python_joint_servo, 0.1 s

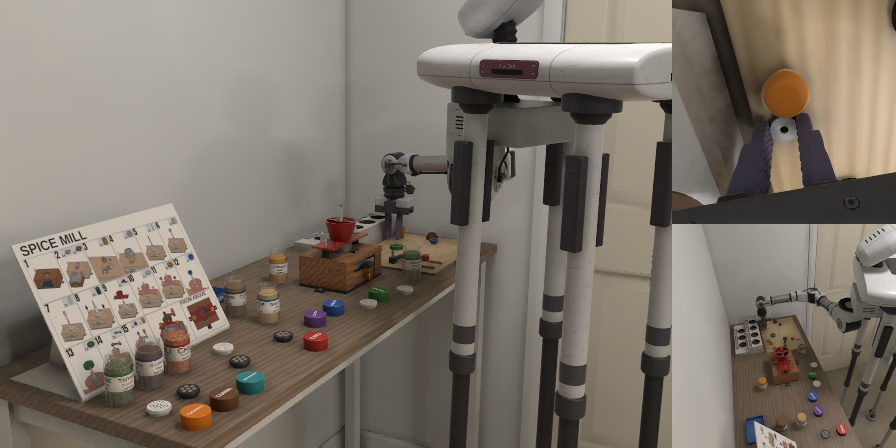R joints 65 87 -95 77 -92 84 -102, 784 -262 25, 0 0 -100, -91 -42 -1, 21. Torso joints 688. Base. Camera -942 1361 620, 76 -61 -23, -63 -78 0
arm.servo_j([1.126, 1.513, -1.658, 1.350, -1.605, 1.468, -1.780])
arm.gripper.move(0.021)
torso.move(0.688)
base.move(0.000, 0.000, 0.000)

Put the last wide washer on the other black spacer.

arm.servo_j([1.133, 1.561, -1.623, 1.366, -1.566, 1.512, -1.774])
arm.gripper.move(0.000)
